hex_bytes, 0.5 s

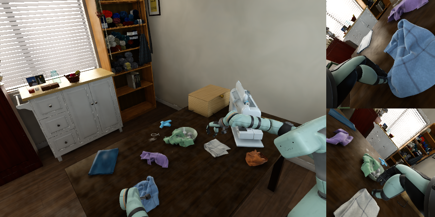R 245 694 917, -12 99 13, -66 -17 73, 22, tips 13 22 104, 18 57 106, 3 57 105. L -229 822 555, 0 100 0, 54 0 -84, 0, tips 12 -32 106, 19 -42 106, 4 -41 105. Base. Camera 845, -4 47 88, 100 8 0

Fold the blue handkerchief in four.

801800800800800800B918008008008008008008008008007D68034B786D81780EFFF800800800800800800800800800800800800
